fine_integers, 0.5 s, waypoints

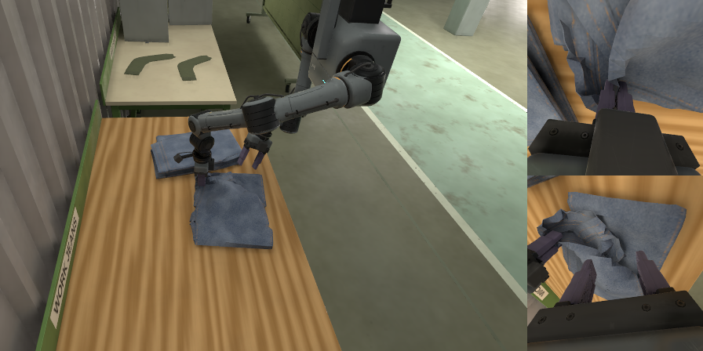R 334 65 916, 38 24 -89, -90 -12 -42, 60. L 517 91 852, -1 -7 -100, 14 99 -7, 7. Base. Camera 592 1172 1810, -22 -74 -64, -97 19 12
33365,6529,91571,-20535,17290,-1956,5988,51700,9059,85170,-2187,-31284,1139,705,0,0,0

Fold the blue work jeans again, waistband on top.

33356,6536,91573,-20535,17288,-1952,5988,52319,9162,82233,-2214,-31349,221,627,-4,-1,0
